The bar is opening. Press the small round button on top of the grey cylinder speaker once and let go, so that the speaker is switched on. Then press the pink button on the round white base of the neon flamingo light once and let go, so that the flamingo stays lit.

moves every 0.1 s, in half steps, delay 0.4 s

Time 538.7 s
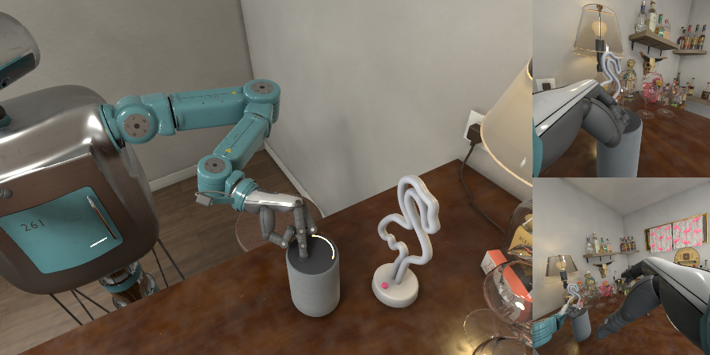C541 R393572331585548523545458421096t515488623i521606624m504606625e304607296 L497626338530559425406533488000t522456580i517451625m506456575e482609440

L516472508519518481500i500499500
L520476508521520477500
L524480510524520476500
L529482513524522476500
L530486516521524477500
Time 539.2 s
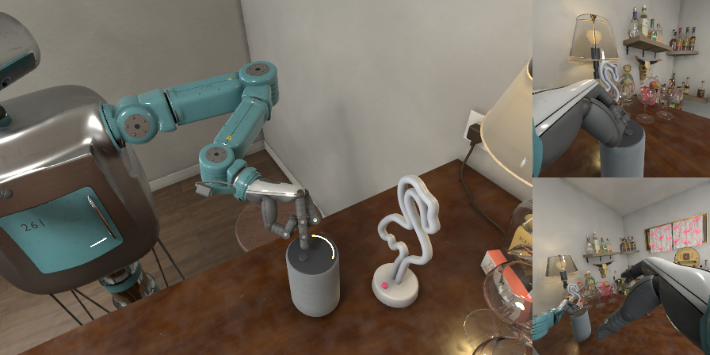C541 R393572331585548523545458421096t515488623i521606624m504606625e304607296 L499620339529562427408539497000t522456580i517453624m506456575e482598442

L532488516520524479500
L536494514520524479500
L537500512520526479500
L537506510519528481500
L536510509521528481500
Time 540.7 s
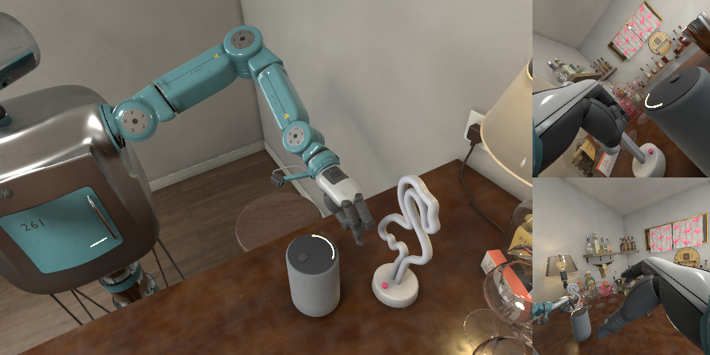C541 R393572331585548523545458421096t515488623i521606624m504606625e304607296 L524631344529580448469559574000t522456580i517452624m506456575e477580450

L522540493507496474500
L515520497504496479500
L507508499502498487500
hold
hold
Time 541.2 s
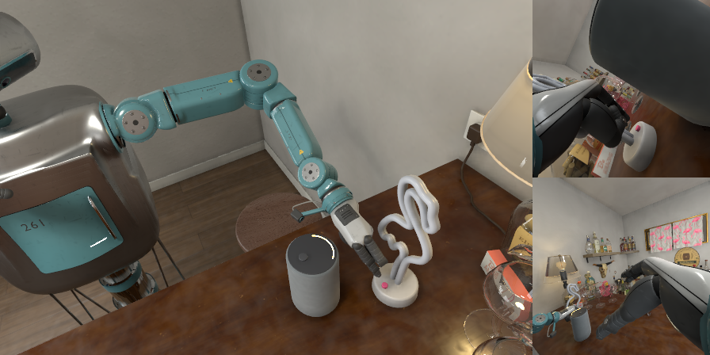C541 R393572331585548523545458421096t515488623i521606624m504606625e304607296 L532650340545577455485556581000t522456580i517452624m506456575e481598443

hold
L505510496
L508518493
L505524494
L502522496
L500514500
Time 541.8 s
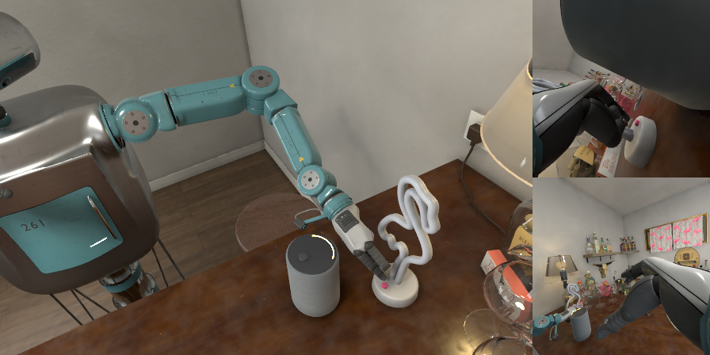C541 R393572331585548523545458421096t515488623i521606624m504606625e304607296 L534652340551574456488556582000t522456580i517452624m506456575e482602442

Li499497501
Li499497501
hold
Li500498501
hold
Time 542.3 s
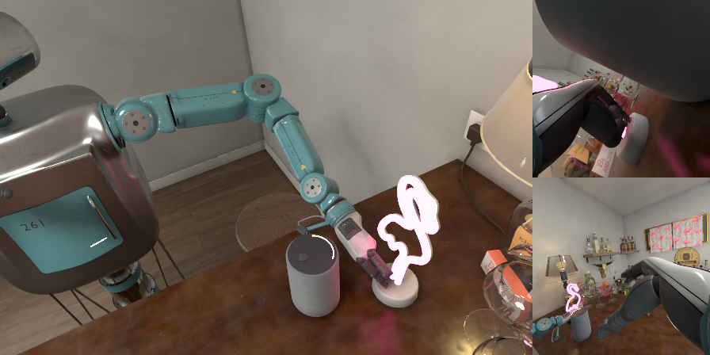C541 R393572331585548523545458421096t515488623i521606624m504606625e304607296 L535656339551574456488556582000t522456580i517452624m506456575e482606441

L501494498i500501500
L501482498i500504499
L493472501497500510500i501505498
L484464505493502523500i500503499
L474446511490502529500
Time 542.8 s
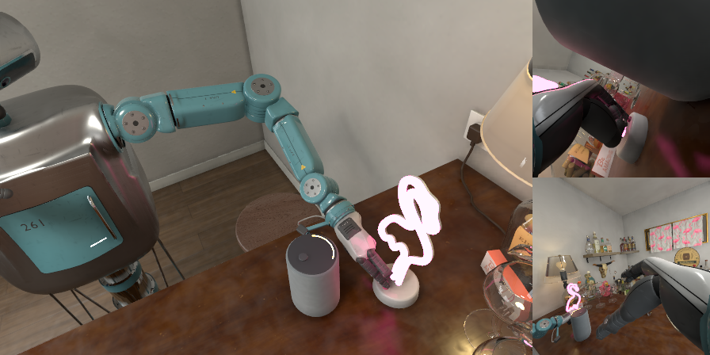C541 R393572331585548523545458421096t515488623i521606624m504606625e304607296 L535656339551574456488556582000t522456580i517448626m506456575e482606441

L464424513488502528500
L459410522487500520500i500499500e482408531
L460406534487496511500
L459414544485492503500
L458424551483488498500
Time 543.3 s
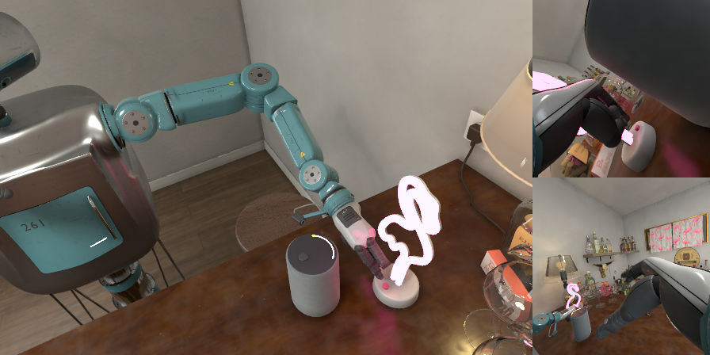C541 R393572331585548523545458421096t515488623i521606624m504606625e304607296 L530646340539579452480558579000t522456580i517453624m506456575e481594445

L456440551485486494500
L454454550485486494500e453442534
L459466544487488495500
L466476536490490497500
L476488524494494499500
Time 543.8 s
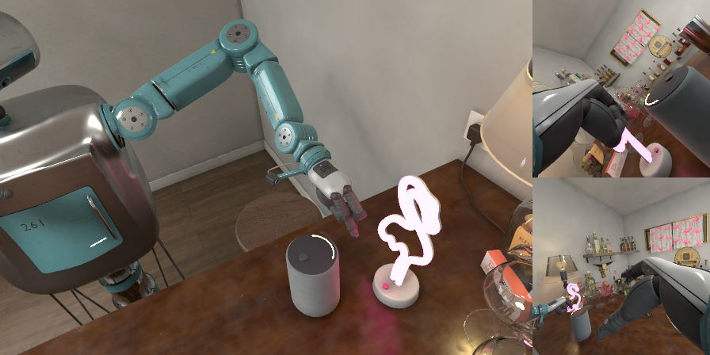C541 R393572331585548523545458421096t515488623i521606624m504606625e304607296 L519623351538574444472567569000t522456580i517452624m506456575e471572456

L491496509
hold
hold
hold
hold
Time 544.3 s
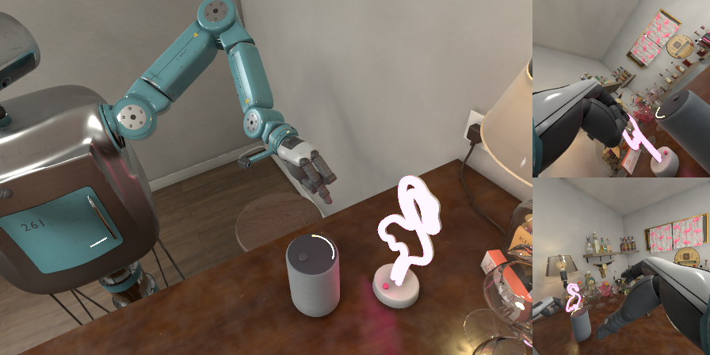C541 R393572331585548523545458421096t515488623i521606624m504606625e304607296 L510616360545567441468574559000t522456580i517452624m506456575e463565462

Li500502500
L500500500t499500511i499491503m500500506
Lt497511532i500469505m499492528
Lt495536542i502457503m498466546
Lt495553530i505454497m498442541
Lt497545512i503475497m499447522
Lt499524500i503484496m500472505
